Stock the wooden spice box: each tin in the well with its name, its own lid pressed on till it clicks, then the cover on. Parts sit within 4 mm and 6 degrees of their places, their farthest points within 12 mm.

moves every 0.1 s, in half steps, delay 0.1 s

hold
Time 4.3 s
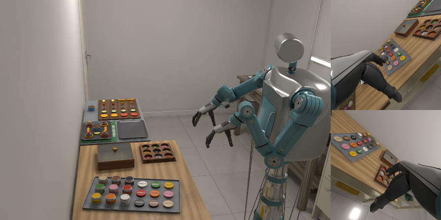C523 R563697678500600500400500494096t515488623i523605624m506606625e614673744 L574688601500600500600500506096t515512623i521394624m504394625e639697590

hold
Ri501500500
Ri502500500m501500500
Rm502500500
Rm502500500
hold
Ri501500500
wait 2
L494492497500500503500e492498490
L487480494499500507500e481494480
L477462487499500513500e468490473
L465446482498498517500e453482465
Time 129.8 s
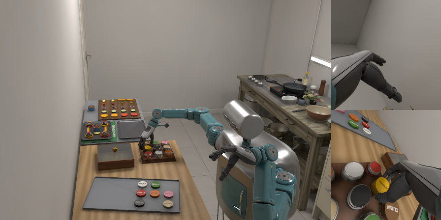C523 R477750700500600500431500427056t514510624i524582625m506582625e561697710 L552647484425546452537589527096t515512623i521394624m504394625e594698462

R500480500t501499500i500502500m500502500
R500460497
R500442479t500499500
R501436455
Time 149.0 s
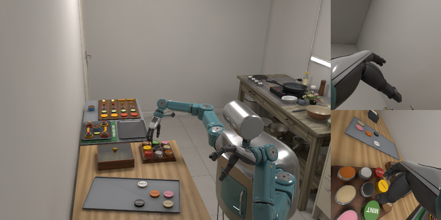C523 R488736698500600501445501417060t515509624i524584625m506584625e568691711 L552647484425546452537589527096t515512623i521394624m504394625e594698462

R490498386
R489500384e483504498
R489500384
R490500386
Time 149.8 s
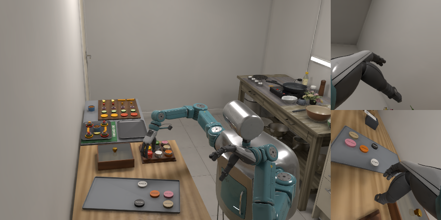C523 R483735649500600501445501417060t515509624i524584625m506584625e554691708 L552647484425546452537589527096t515512623i521394624m504394625e594698462

R490500386
R490500386
R490502386
R490502386
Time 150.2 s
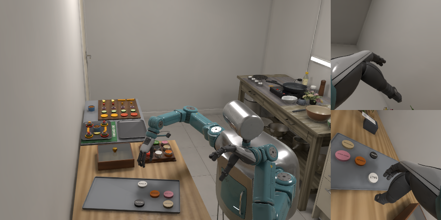C523 R481736625500600501445501416060t515509624i524584625m506584625e537695701 L552647484425546452537589527096t515512623i521394624m504394625e594698462

R489500384
R487502386e419516432
R489508387
R490514389
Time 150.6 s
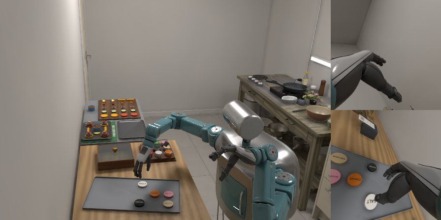C523 R479736604500600501445501417060t515509624i524584625m506584625e524698691 L552647484425546452537589527096t515512623i521394624m504394625e594698462

R490528391
R491542400
R493554424
R496558451
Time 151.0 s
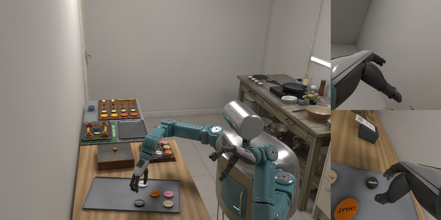C523 R477744580501600501445501417060t515509624i524584625m506584625e509704670 L552648484425546452537589527096t515512623i521394624m504394625e594698462

R499550475
R501538490
R500520497
hold
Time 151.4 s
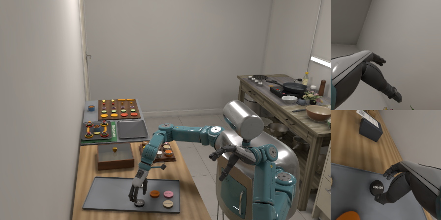C523 R477752576500600500445501417060t515509624i524584625m506584625e508707667 L552647484425546452537589527096t515512623i521394624m504394625e594698462

hold
hold
R499516501t501503500i500498500m500499500
R499532501t501508500i500496500m500496500e501506501
R500536500t500504500i500498500m500499500
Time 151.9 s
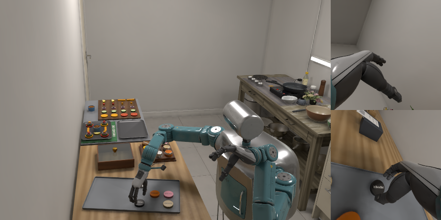C523 R476754576500600500445500417059t515510624i524584625m506584625e508708667 L552647484425546452537589527096t515512623i521394624m504394625e594698462

R500528500t500499500m500499500
R503518500i500501500
hold
R500500500t500499500
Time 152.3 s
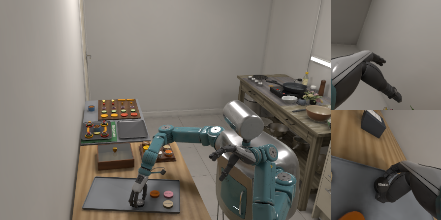C523 R477760576500600500445500417055t515512624i524582625m506582625e508710667 L552647484425546452537589527096t515512623i521394624m504394625e594698462

Rt500503500i500497500m500497500
Rt500509500i500491500m500492500
Rt500512500i500488500m500488500
Rt500503500i500499500m500499500
Rt501508499i499499500m500500499
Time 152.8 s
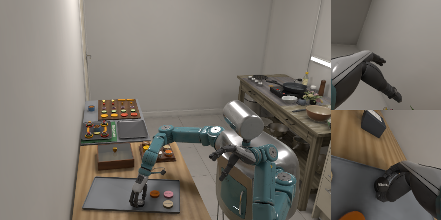C523 R476760576500600500445500417046t515516625i524576625m506576625e508710667 L552647484425546452537589527096t515512623i521394624m504394625e594698462

Rt501515497i499497499m500498498
R500498500t501515497i499493499m500494498
R502480504t501515497i499490498m500491498
R502458513t501514498
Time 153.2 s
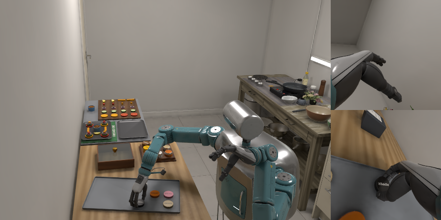C523 R476760576500600500445500417045t515518624i524578625m506578625e508710667 L552647484425546452537589527096t515512623i521394624m504394625e594698462

R503442535i499490499
R506436562
R510446587
R512462603
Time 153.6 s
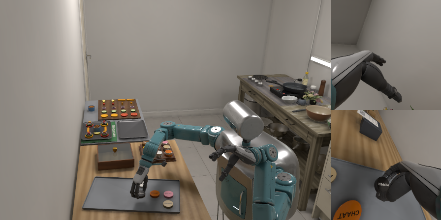C523 R477749584500600500445500417044t515517624i524576625m506576625e511705674 L552648484425546452537589527096t515512623i521394624m504394625e594698462

R514478610
R514488613
R514494613
R514498613
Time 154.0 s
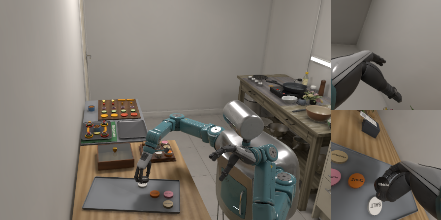C523 R481743609500600500445500417044t515517624i524576625m506576625e529698695 L552648484425546452537589527096t515512623i521394624m504394625e594698462

R514500613
R514500613
R514500613e587476541
R514500613e584482533
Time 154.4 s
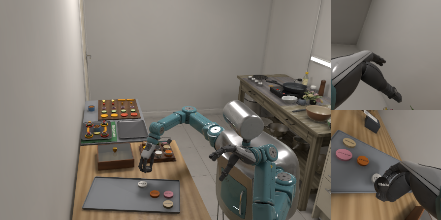C523 R483743630500600500445500417044t515517624i524576625m506576625e543693704 L552647484425546452537589527096t515512623i521394624m504394625e594698462

R514500613e573490523
R514500613
R514502613
R514502613
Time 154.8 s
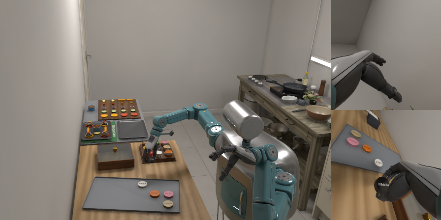C523 R487742657500600500445500417044t515517624i524576625m506576625e563690711 L552647484425546452537589527096t515512623i521394624m504394625e594698462

R511500613
R514500613
R514502613
R512504608
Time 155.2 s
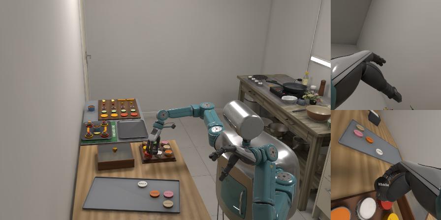C523 R490743678500600500445500417044t515517624i524576625m506576625e570690711 L552648484425546452537589527096t515512623i521394624m504394625e594698462

R510504596
R510506579
R507508558
R505508537
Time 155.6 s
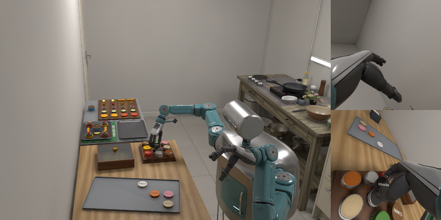C523 R492743698500600500445500416044t515517624i524576625m506576625e572691712 L552647484425546452537589527096t515512623i521394624m504394625e594698462

R502506518
Rt501516497i499492499m500494499
hold
hold
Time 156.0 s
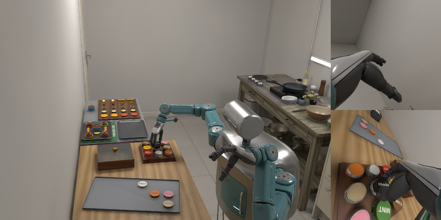C523 R493745703500600500445500417044t515517624i524576625m506576625e572691712 L552647484425546452537589527096t515512623i521394624m504394625e594698462

R503508503490500508500t501525494i499487497m500489497
R507516507481500512500t502534490i498482496m500484495
R507518507486500509500t503534490
R501514501t504534490i498482496m500483495
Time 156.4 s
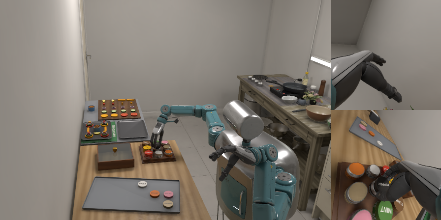C523 R494747704495600492445490417043t514518624i524576625m506576625e574694712 L552647484425546452537589527096t515512623i521394624m504394625e594698462

R497510494501500499500t504533491m499484496
R495508493504500496500t503530492i498484497m499485497
R497508494511500494500t503528493i498486497m500487497
R497510494515500492500t503531492i498484497m500486496
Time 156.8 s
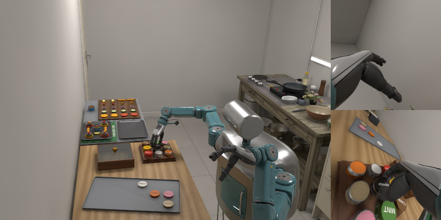C523 R493749703496600493445492417043t514518624i524576625m506576625e573694712 L552647484425546452537589527096t515512623i521394624m504394625e594698462

R499516499511500494500t505542485i498478495m500480493
R500522500t505543484i497477494
R501526501t505545483i497475494m500477492
R501534501m500478493
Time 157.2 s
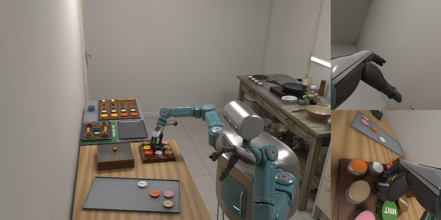C523 R493751703499600500445499417042t515518624i525575625m506575625e572693712 L552647484425546452537589527096t515512623i521394624m504394625e594698462

R500534503
hold
hold
R503510503t504536489i497483496m499484495
